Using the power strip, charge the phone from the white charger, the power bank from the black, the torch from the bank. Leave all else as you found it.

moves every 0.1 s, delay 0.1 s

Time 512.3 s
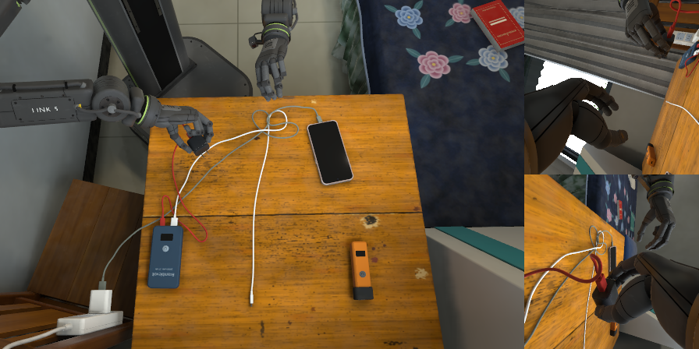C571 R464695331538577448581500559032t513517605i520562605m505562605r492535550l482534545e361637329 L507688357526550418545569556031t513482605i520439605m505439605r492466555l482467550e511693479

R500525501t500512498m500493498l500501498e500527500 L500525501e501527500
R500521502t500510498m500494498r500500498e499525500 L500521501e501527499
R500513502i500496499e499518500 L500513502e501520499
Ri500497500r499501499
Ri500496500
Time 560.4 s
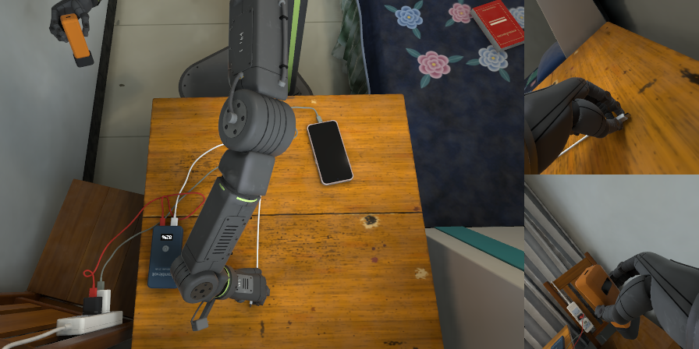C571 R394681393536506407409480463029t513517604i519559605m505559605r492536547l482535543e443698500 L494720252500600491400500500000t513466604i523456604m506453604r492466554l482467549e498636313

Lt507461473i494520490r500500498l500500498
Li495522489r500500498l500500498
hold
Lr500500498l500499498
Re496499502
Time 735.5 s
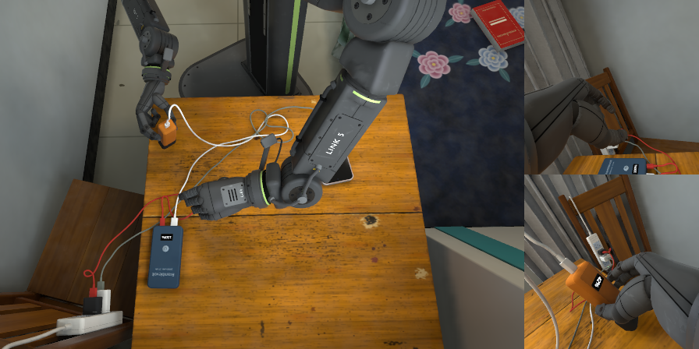C571 R444702342552544427420496441028t513518605i521559605m504560606r492536547l482535543e411691457 L470669294433572515571558540018t513481605i512439606m506464562r492466555l482467550e541595333

R506499505507486519500t501519495i499492498m500489497e470475482 L518489475490497515500
R506499505507486519500t501515496i500493498m501491497 L515491480492498513500
R506499505508486518500t501514497i500494499m501492498 L511492486494498510500
R506500505508486518500t500513497 L507494491
R506501505508487518500t501520495i499492498m499489496 L504497497498499503500
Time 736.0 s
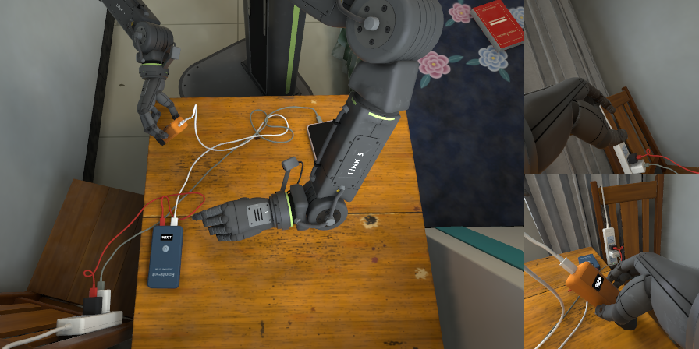C571 R447702344550565443435484426029t513518605i521559605m505560606r492537547l482535543e399682451 L476665283419558504556576533018t513481605i512439606m506464562r492466555l482467550e542602331

R507502505508487518500t502528491i498488497m499485494
R508502505508486519500t503529491i498487497m499484494 L501499501
R508503505508486519500t503530490i498487496
R507504505508486519500
R507504504507486518500t502527491i499488497m500486495
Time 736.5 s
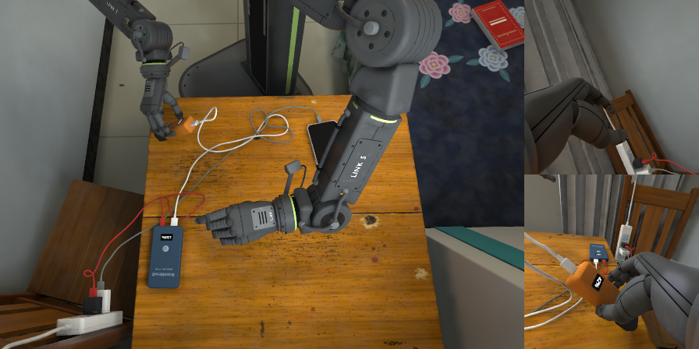C571 R449704346540582459455479413028t513518605i520559605m504560606r492537547l482535543e393671443 L477664282417556503554578533018t513481605i512439606m506464562r492466555l482467550e543603331

R507505505507487518500t502525492i499490497m500487495e501484482
R508506505508487518500t502523494m500488496e505491485
R508506505508487519500t502521494i499491498m500489496e509496486
R509507505508486519500t501521494e511498486
R509507505508486519500t501519495i499492498m500490497e512499487
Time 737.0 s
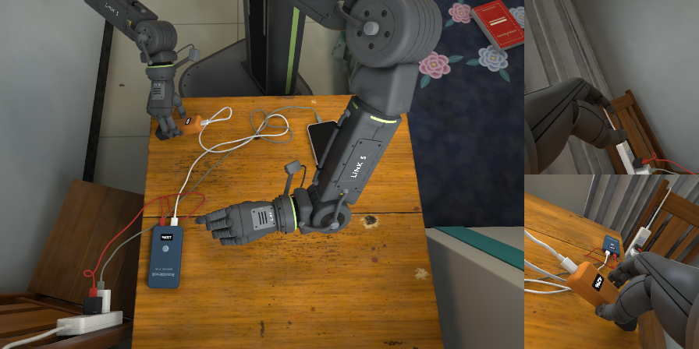C571 R452707348524594475477480405029t513518605i520559605m504560606r492537547l482535543e393665436 L477664282417556503554578533018t513481605i512439606m506464562r492466555l482467550e543603331

R509507505508486518500e513500487
R509508505507486518500t501521494i499491498m500489496e514502488
R509508505507487518500m500488496e516503488
R509509505507487518500t501523493i499490497e517504489
R508508505507488517500t501524493i499489497m500487495e518506490
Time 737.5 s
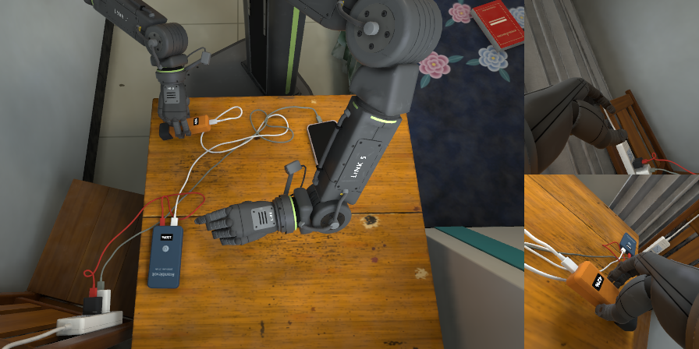C571 R455711350502599488500488401029t513518605i520559605m505560606r492537547l482535543e398666431 L477664282417556503554578533018t513481605i512439606m506464562r492466555l482467550e543603331

R508508505507488515500e518507492
R506506505505491513500e515507494
R506504504504493510500e513506495
Re508504497
hold
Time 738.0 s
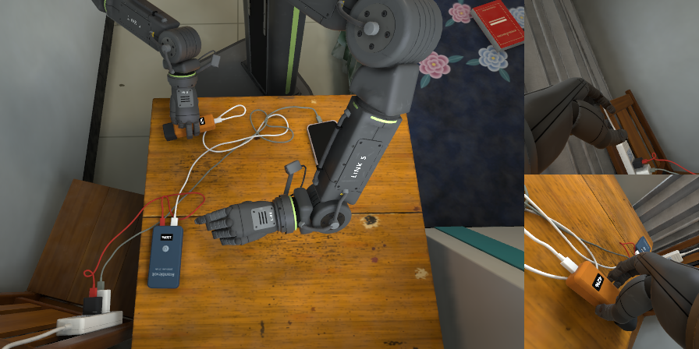C571 R457714352484599495516498401029t513518605i520559605m505560606r492537547l482535543e404668428 L477664282417556503554578533018t513481605i512439606m506464562r492466555l482467550e543603331

R501500501500499501500
hold
hold
hold
R499499503e501503503
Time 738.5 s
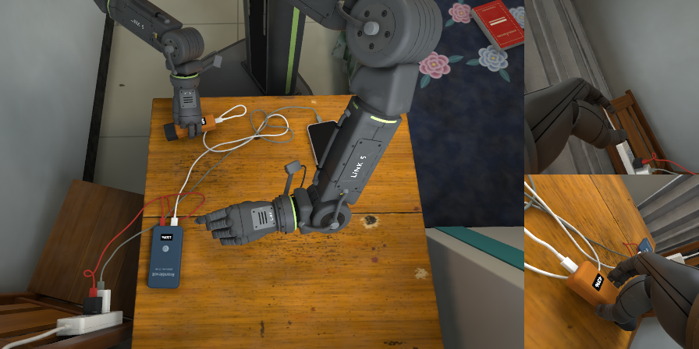C571 R457715352481598497518500402029t513518605i520559605m505560606r492537547l482535543e405669428 L477664282417556503554578533018t513481605i512439606m506464562r492466555l482467550e543603331

R497499506e500507506
R495499509e499510510
R494500512e498511512
R493500514e497511514
R492500515e496511515
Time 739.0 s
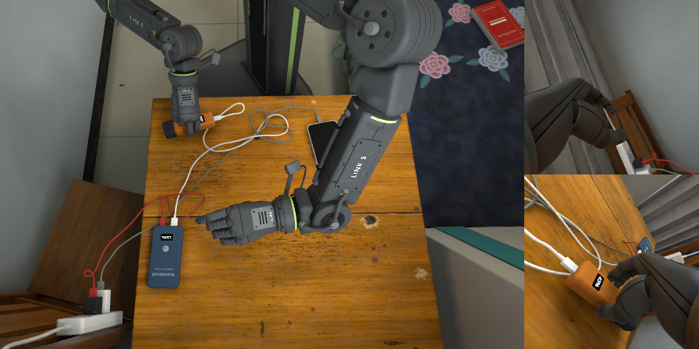C571 R456715354481598496518500402029t513518605i520559605m505560606r492537547l482535543e405672431 L477664282417556503554578533018t513481605i512439606m506464562r492466555l482467550e543603331

R492501514e497512515
R493502512e499512514
R496504509e503512512
R498504505e505510509
R499504503e505507505
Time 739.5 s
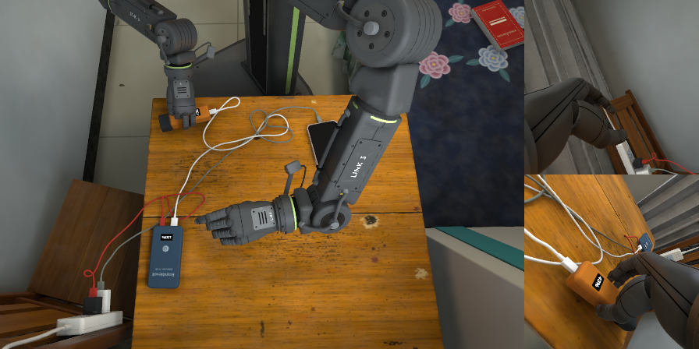C571 R453716359481598496518500402029t513518605i520559605m505560606r492537547l482535543e404676437 L477664282417556503554578533018t513481605i512439606m506464562r492466555l482467550e543603331

hold
hold
hold
hold
hold
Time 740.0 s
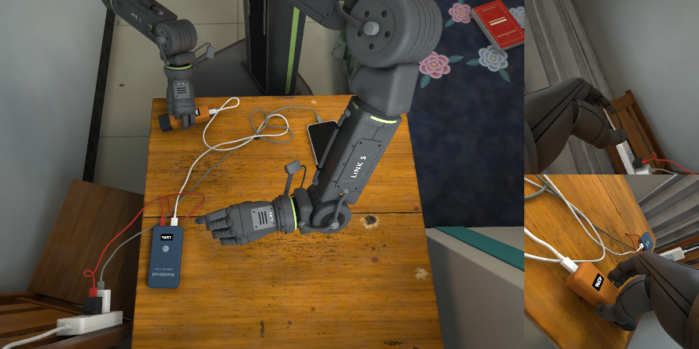C571 R453717360481598496518500402029t513518605i520559605m505560606r492537547l482535543e405678439 L477664282417556503554578533018t513481605i512439606m506464562r492466555l482467550e543603331

R501500501
R501501501
R501502501t500524492
R500502501
R500502501
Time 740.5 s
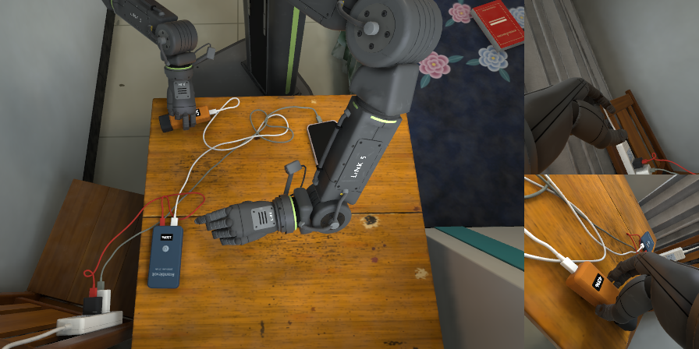C571 R453718360481598496518500402029t513518605i520559605m505560606r492537547l482535543e405678439 L477664282417556503554578533018t513481605i512439606m506464562r492466555l482467550e543603331

R500502501t501525492m500486495
Rt501526492i499488497
hold
hold
R500501501t501514497i499494499m500492498
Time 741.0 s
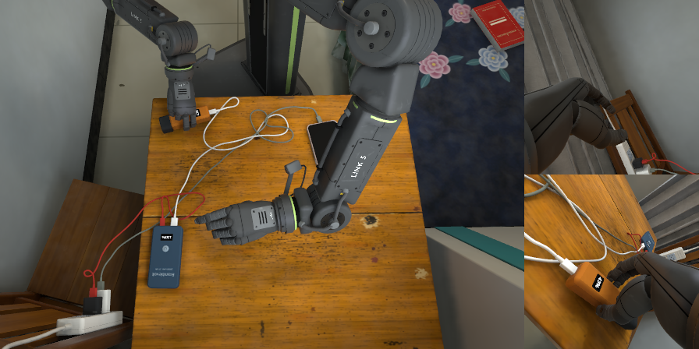C571 R453718360481598496518500402028t512518604i521558605m505560606r492537547l482535543e405679439 L477664282417556503554578533018t513481605i512439606m506464562r492466555l482467550e543603331

Rt500501500i500499500m500499500
Rt500499500i500501500m500501500
Rt500499500i500502500m500502500
Rt500499500i500503500m500502500
Rt500498500i500503500m500503500
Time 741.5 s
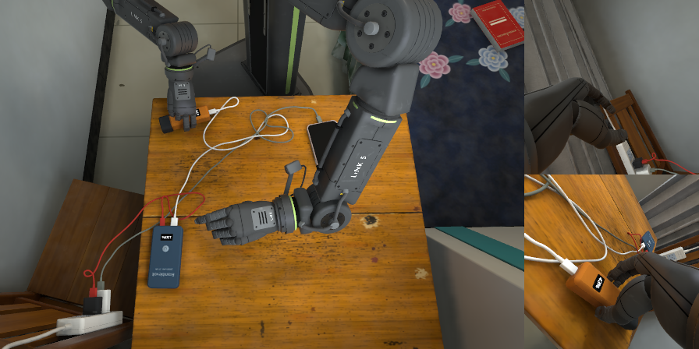C571 R453719360481598496518500402033t512515605i521560605m506562606r492537547l482535543e405679439 L477664282417556503554578533018t513481605i512439606m506464562r492466555l482467550e543603331

Rt500493500i500507500m500507500r500500501l500499502
Rt500491499i499510500m500509499r500498505l500499503
Rt501493500i499508500r500499503l500499502
Rt501497500r500498505l501498503
Rr500499504
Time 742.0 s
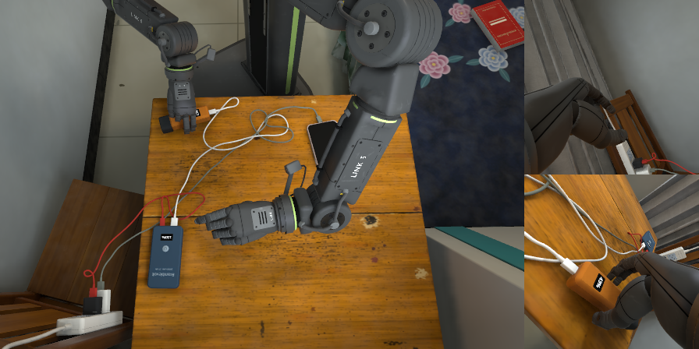C571 R453719360481598496518500402052t512507604i520571605m506572605r492535551l482534546e405679439 L477664282417556503554578533018t513481605i512439606m506464562r492466555l482467550e543603331

Rl500499502
Rl500500502
Rr500500501
hold
Rl500500501
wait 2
R500488501
R500475501
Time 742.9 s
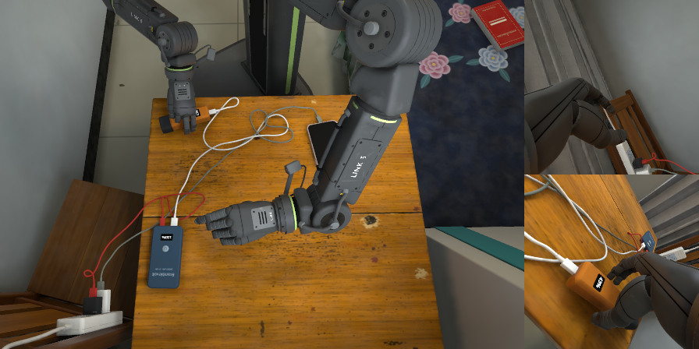C571 R453718360481598496518500402052t513507605i520572605m506572605r492534555l482532550e405679439 L477664282417556503554578533018t513481605i512439606m506464562r492466555l482467550e543603331

R496459502498500499500
R492449503495501497500e481481495
R482450506489502494500e469480507
R474457508484503491500e464486523
R468464509480503488500
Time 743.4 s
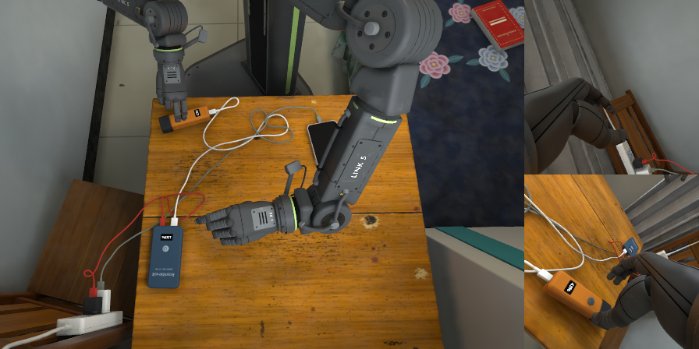C571 R450702360485598490517492402052t513507605i520572605m506572605r492534555l482532550e400674438 L477664282417556503554578533018t513481605i512439606m506464562r492466555l482467550e543603331

R465468510479503487500
R464471510478503487500
R464472510478504487500e486512554
R464472510477504487500
R464473510477504487500
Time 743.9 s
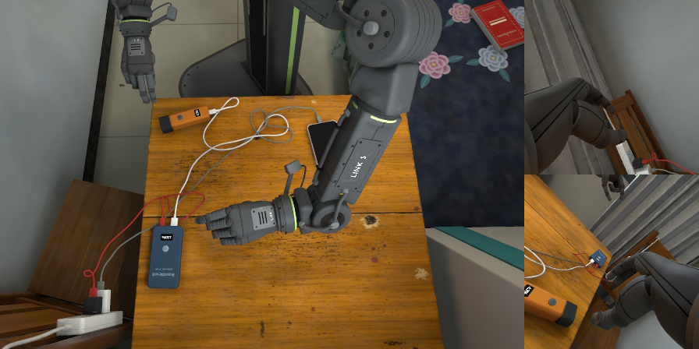C571 R436689363500592462509462408052t513507605i520572605m506572605r492534555l482532550e388674456 L477664282417556503554578533018t513481605i512439606m506464562r492466555l482467550e543603331

R464473510477504487500
R464474510478504488500
R466475509479504488500
R469477508480503489500
R475481507483503491500
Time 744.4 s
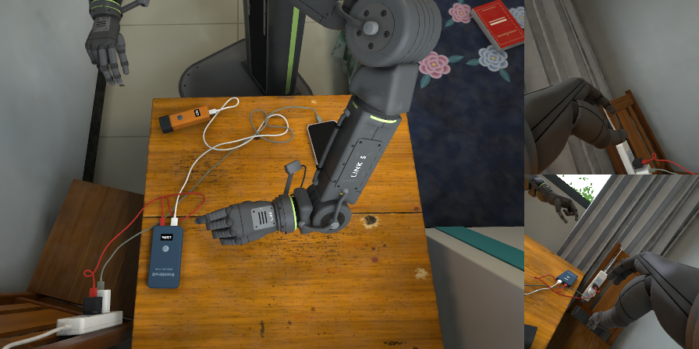C571 R423678365512576436495436423052t513507605i520572605m506572605r492534555l482532550e387678476 L477664282417556503554578533018t513481605i512439606m506464562r492466555l482467550e543603331

R481486506487502493500
R488492504
hold
R497498502498501499500
hold
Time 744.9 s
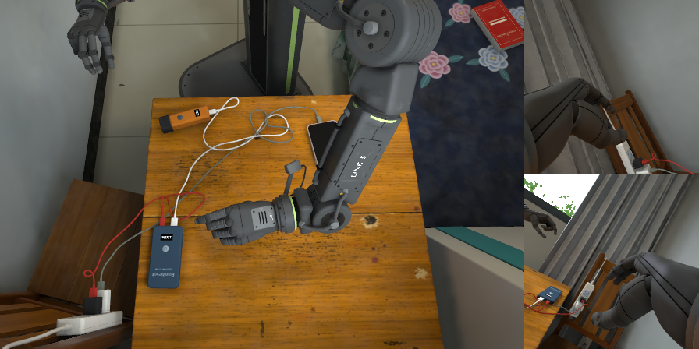C571 R417673366516565426489427433052t513507605i520572605m506572605r492534555l482532550e389680483 L477664282417556503554578533018t513481605i512439606m506464562r492466555l482467550e543603331

R500500501
hold
hold
L506502507498500497500
L512506514496501494500
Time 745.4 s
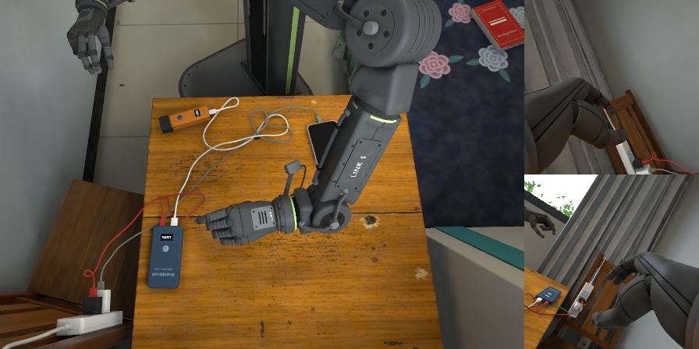C571 R416673366516565425488426434052t513507605i520572605m506572605r492534555l482532550e390680484 L477664282417556503554578533018t513481605i512439606m506464562r492466555l482467550e543603331

L521511523494501489500
L527515529492502485500
L532518535490502482500
L535520538489503480500
L537521540489503479500
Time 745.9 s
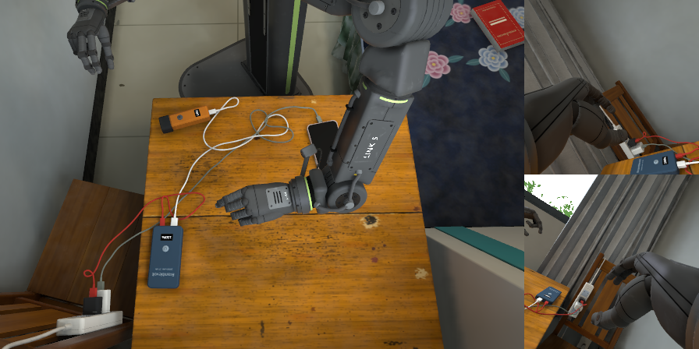C571 R417673366516565425488426434052t513507605i520572605m506572605r492534555l482532550e390680484 L487670292428570497567570524018t513481605i512439606m506464562r492466555l482467550e544597334

L537521541489503479500
L538522542489503479500
L538522542489503479500
L538522542489503478500
L538523542489503478500
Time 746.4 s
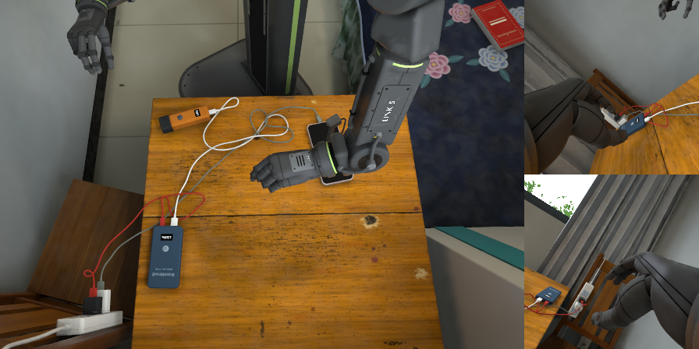C571 R416673366516565425488426434052t513507605i520572605m506572605r492534555l482532550e390680484 L502680307451586487585551512018t513481605i512439606m506464562r492466555l482467550e544587341

L537523542489503478500e500487511
L537523542489503478500e502490511
L537523542489503478500e505493512
L538524542489503478500e509497514
L537527541489503479500e514503514
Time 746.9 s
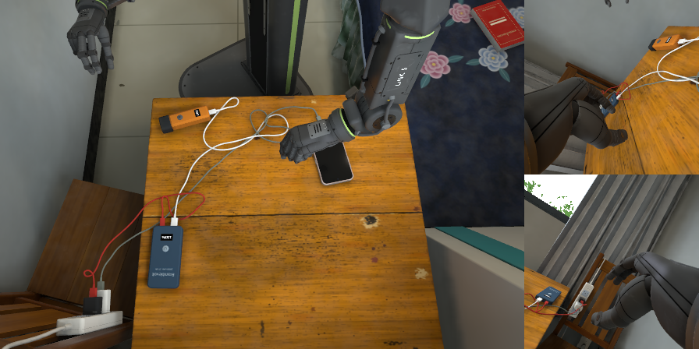C571 R416673366516565425488426433052t513507605i520572605m506572605r492534555l482532550e390680484 L518690323477593473597525503018t513481605i512439606m506464562r492466555l482467550e545582346

L535531539490502480500e518511513
L526538530492502485500
L517543521495501489500
L508541511498501494500
R500499501 L504534506
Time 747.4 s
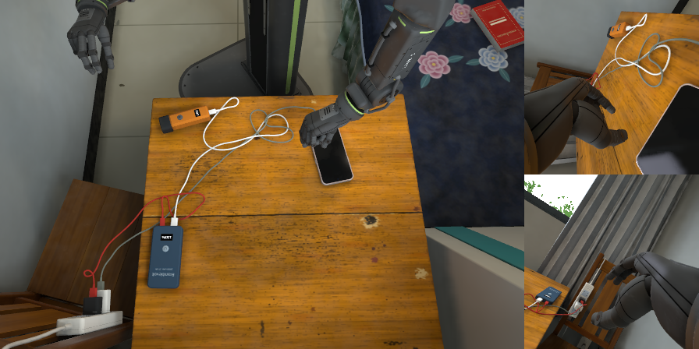C571 R417673366516565425488426434052t513507605i520572605m506572605r492534555l482532550e390680483 L530704334496592462600504499018t513481605i512439606m506464562r492466555l482467550e553588350

L501521503
hold
hold
L500501501
hold
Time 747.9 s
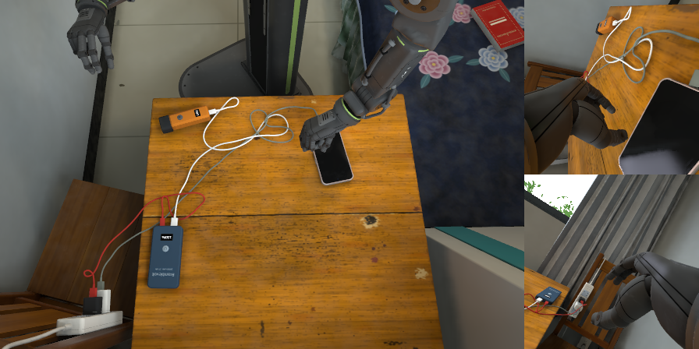C571 R417673366516565425488426434052t513507605i520572605m506572605r492534555l482532550e390680484 L531711335497592462600502499018t513481605i512439606m506464562r492466555l482467550e556596348

hold
L504500500500499498500
L508501500500499496500
L513503500500498494500
L516504500500497492500
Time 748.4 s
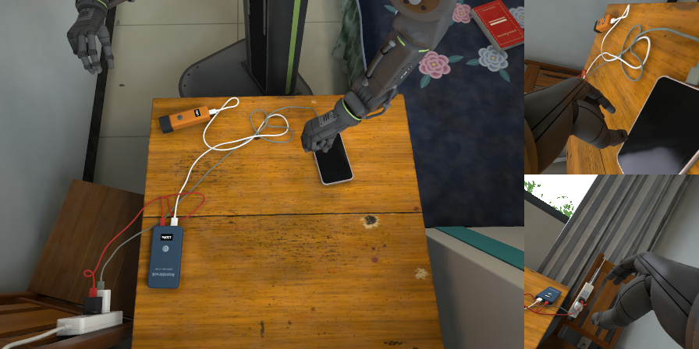C571 R417673366516565425488426434052t513507605i520572605m506572605r492534555l482532550e390680484 L532711335499593462600501499018t513481605i512439606m506464562r492466555l482467550e556596348

L519505500500496490500
L521505500500495489500
L521505500500495489500
L519505500500496490500
L516504500500497492500
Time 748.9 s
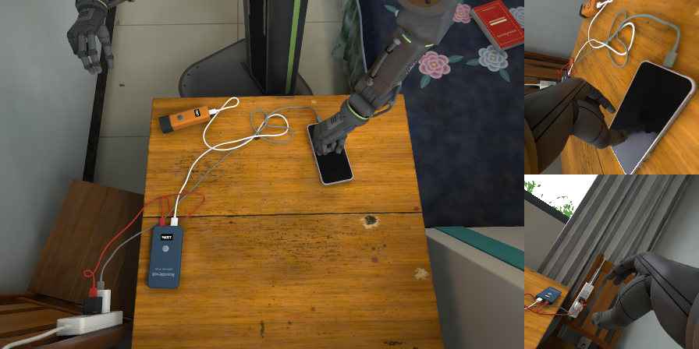C571 R417673366516565425488426434052t513507605i520572605m506572605r492534555l482532550e390680484 L540713335513592462599488504018t513481605i512439606m506464562r492466555l482467550e557596350

L513503500500498494500
hold
hold
hold
hold
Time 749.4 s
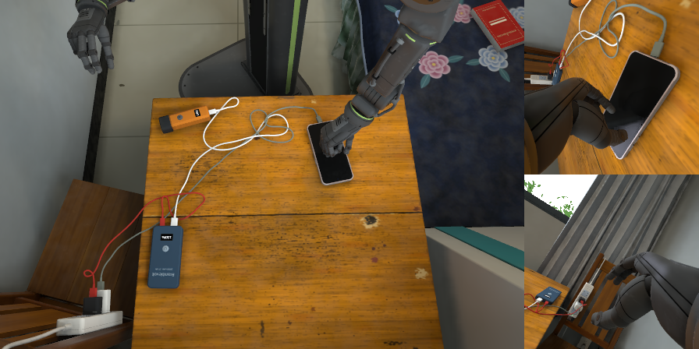C571 R417673366516565425488426434052t513507605i520572605m506572605r492534555l482532550e390680484 L545715334521590463598480507018t513481605i512439606m506464562r492466555l482467550e557596351

hold
L500500501
L500501501
L500503501
L500504501
L500504501
L500504501
L500503501
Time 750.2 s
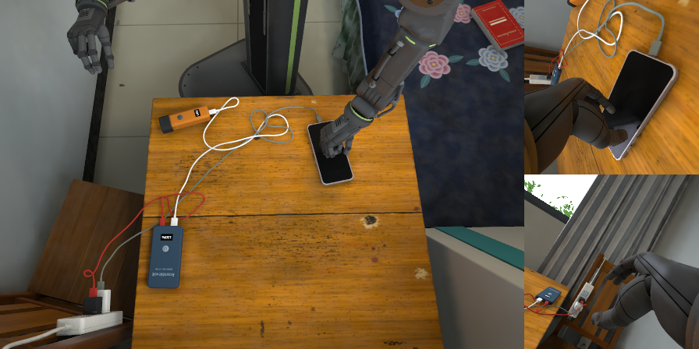C571 R417673366516565425488426434052t513507605i520572605m506572605r492534555l482532550e390680484 L545716334521590463598480507018t513481605i512439606m506464562r492466555l482467550e558597350

L500503501
hold
hold
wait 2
Li501498500
hold
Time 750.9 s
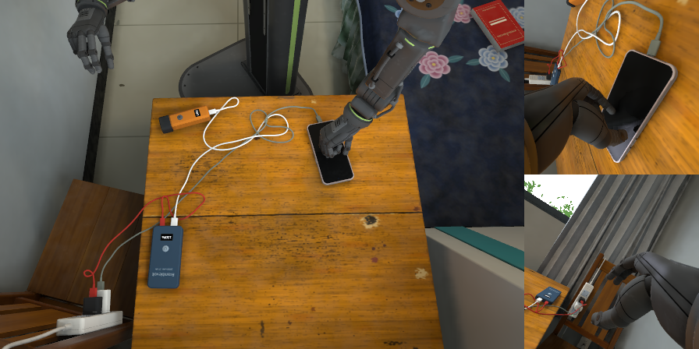C571 R417673366516565425488426434052t513507605i520572605m506572605r492534555l482532550e390680483 L544717335521590463598480507017t513481605i512441605m506464562r492466555l482467550e558598350

hold
Li501497501
hold
hold
Li500496501
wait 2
L501497499i500495501
L501492499
L500485500
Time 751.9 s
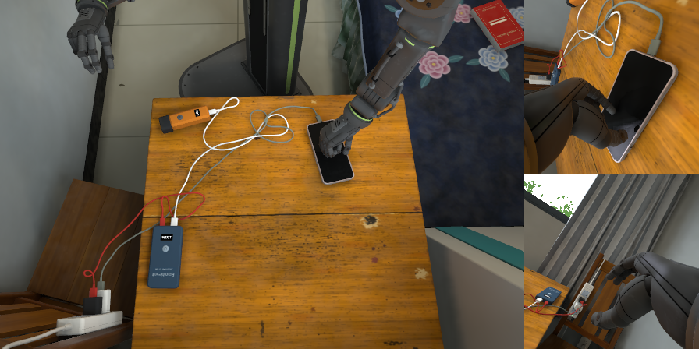C571 R417673366516565425488426434052t513507605i520572605m506572605r492534555l482532550e390680483 L545717335521590463598480507017t513482605i513441605m506464562r492466555l482467550e558598350

L500481501i500501500
L499481501i500503499
L500484501
L500490501
hold
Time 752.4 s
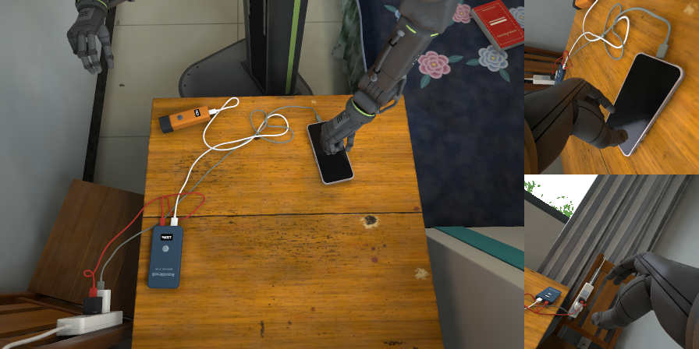C571 R417673366516565425488426434052t513507605i520572605m506572605r492534555l482532550e390680484 L545710334522590463598480507018t513482605i513439605m506464562r492466555l482467550e556591352

hold
hold
L500499501
hold
L500499501499499500500t500506500i500494500
L500500501499498501500t500512500i500489500
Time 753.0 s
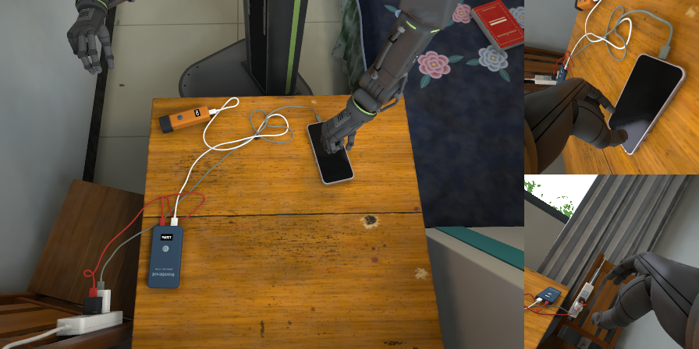C571 R417673366516565425488426433052t513507605i520572605m506572605r492534555l482532550e390680483 L545709334521590463598480507018t513482605i513439605m506464562r492466555l482467550e555590352

L500502501499497502500t500516500i500484500
L499503501500497503500t500518500i500483500
L499504500500496504500t500518499i500483499
L498505500500496504500i500489498
L498505501499495505500
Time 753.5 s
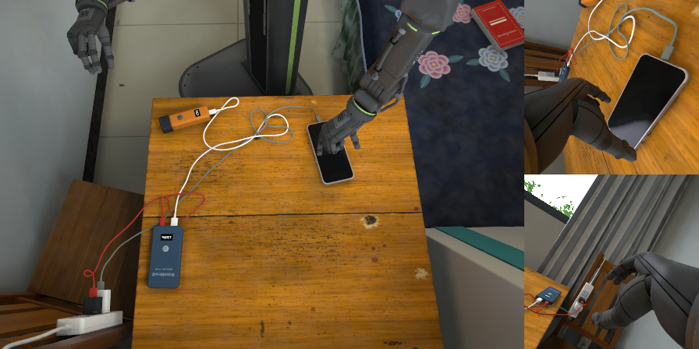C571 R417673366516565425488426433052t513507605i520572605m506572605r492534555l482532550e390680483 L544710334520591463598483512056t513507604i513414605m506464562r492466555l482467550e556592352

L498505501499495505500t500502499
L498505501499495505500
L499506500499495505500
L498506500499495505500
L498506500499494505500
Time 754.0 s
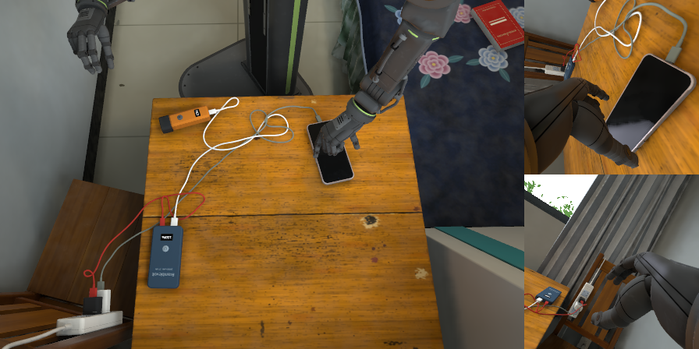C571 R417673366516565425488426433052t513507605i520572605m506572605r492534555l482532550e390680484 L544713334516592464598490518060t513510603i513411604m506464562r492466555l482467550e558595352

L498505501500494505500
L499505501500494505500
L499505501499495505500
L499505501499496504500
L498504501499496503500
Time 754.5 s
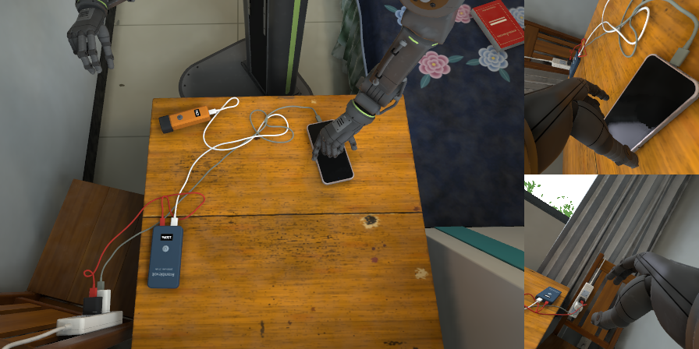C571 R417673366516565425488426434052t513507605i520572605m506572605r492534555l482532550e390680484 L543715334513593464597497526060t513510603i513411604m506464562r492466555l482467550e560599352

L498503501500497503500
hold
L500501500500499501500
L500500500
hold
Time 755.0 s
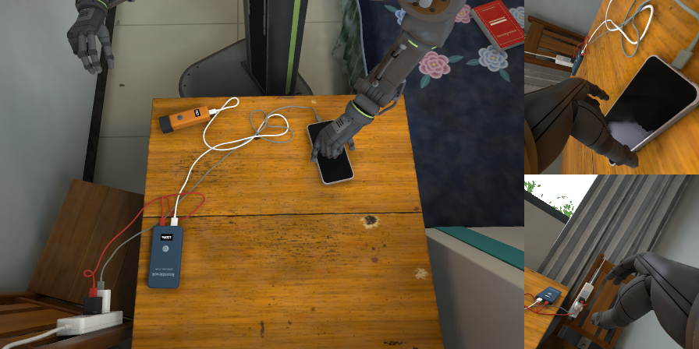C571 R417673366516565425488426434052t513507605i520572605m506572605r492534555l482532550e390680484 L542717334511593465596500529060t513510603i513411604m506464562r492466555l482467550e560601352

hold
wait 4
L500501501e497502494
L500502501e492504485
L500504501e488507478
L500506501e485510473
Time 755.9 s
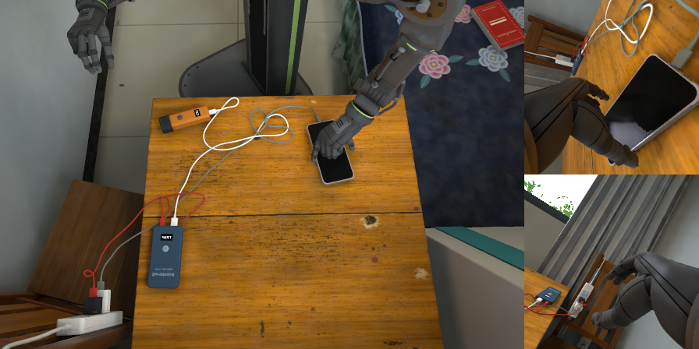C571 R417673366516565425488426434052t513507605i520572605m506572605r492534555l482532550e390680483 L542717334511593464596500529060t513510603i513411604m506464562r492466555l482467550e560602350

L499507501e486511475
L499507501e488511479
L499506501e492510486
L500504501e494507490
L500502501
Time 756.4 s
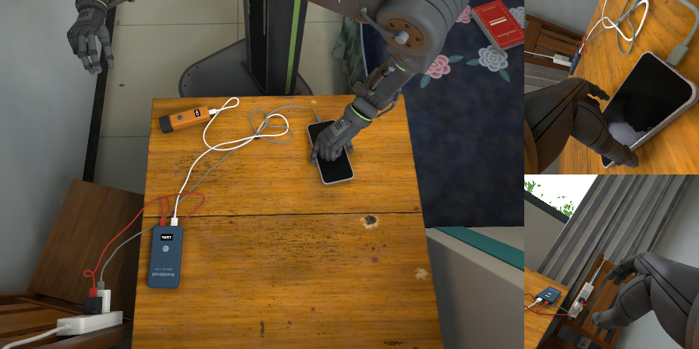C571 R417673366516565425488426433052t513507605i520572605m506572605r492534555l482532550e390680484 L542720334511593464596500529060t513510603i513411604m506464562r492466555l482467550e555606341

hold
hold
hold
Lt500490502i500511502
hold
Lt500491501
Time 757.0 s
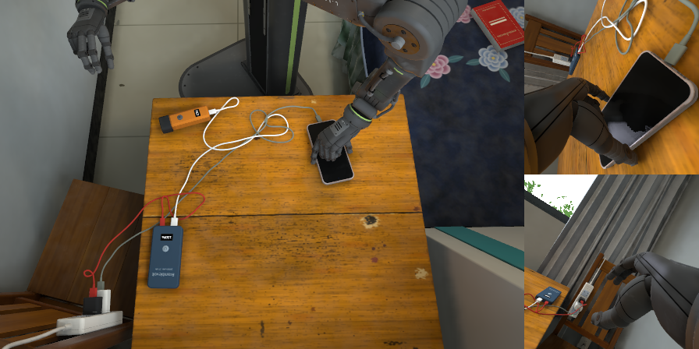C571 R417673366516565425488426434052t513507605i520572605m506572605r492534555l482532550e390680484 L542720334511593464596500529054t513507604i513416605m506464562r492466555l482467550e554607340

Lt500494501
Lt500489502i500511502m500500498r500500498l501500498
Lt500485502i501516502m500500497
Lr500500497
Lm500500497l500500498
Lr500500498
Lm500500497r500500498l500500498
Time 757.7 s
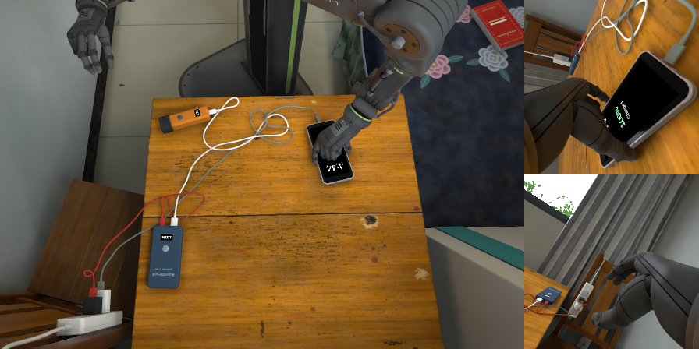C571 R417673366516565425488426434052t513507605i520572605m506572605r492534555l482532550e390680484 L542720334510593464596500529052t513505604i513417605m506463558r492466552l482467547e554607340

hold
Lm500500497r500500498l501499498
Lt500490502i501511502l500500499
Lt500497501i500504501m500500501r499500500
Lt500501500i500499500r500500501l500501501
Lt500501500i500499500l500500501
Lt500501500i500499500
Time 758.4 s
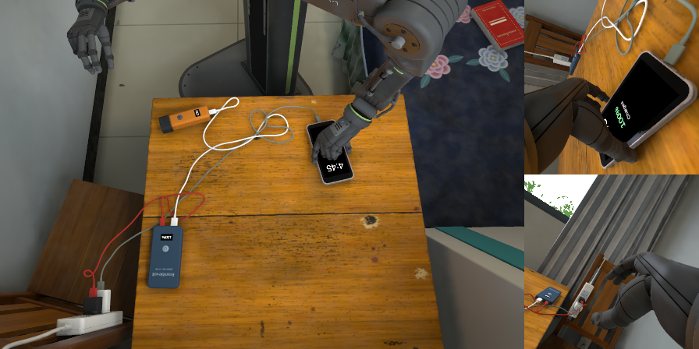C571 R417673366516565425488426434052t513507605i520572605m506572605r492534555l482532550e390680484 L542720334511593464596500529053t513506604i513417605m506463556r492467550l482467545e554607340

Lt500502500i500498500
Lt500504499i500495499m500500501r500500501l500500501
Lm500500503r500500502
Li500498499m500500504r500499503l501501502
Lm500500504l501501502
Lt500499500r500500502
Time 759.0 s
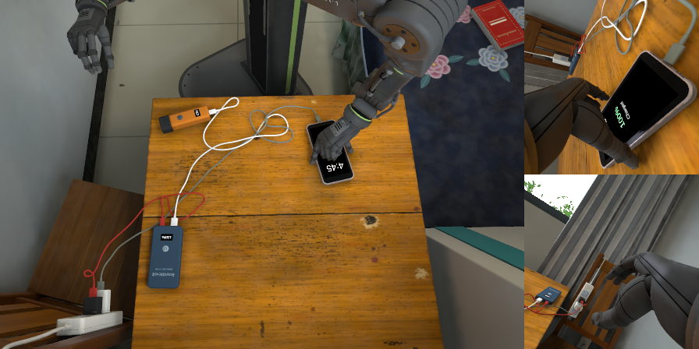C571 R417673366516565425488426434052t513507605i520572605m506572605r492534555l482532550e390680484 L542720334511593464596500529061t512511603i513411604m506464559r492466553l482467547e554607340

Lt500499500i500498499l500500501
Lr499500501l500500501
Li500497499
hold
Ll500499501
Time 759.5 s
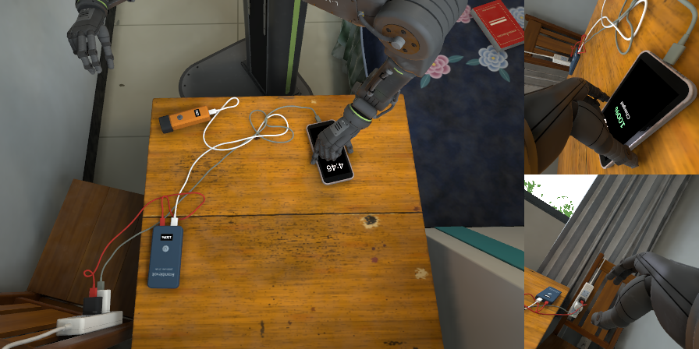C571 R417673366516565425488426434052t513507605i520572605m506572605r492534555l482532550e390680484 L542720334511593464596500529059t513510603i513413605m506464562r491466555l482468549e554607340

hold
hold
hold
hold
hold
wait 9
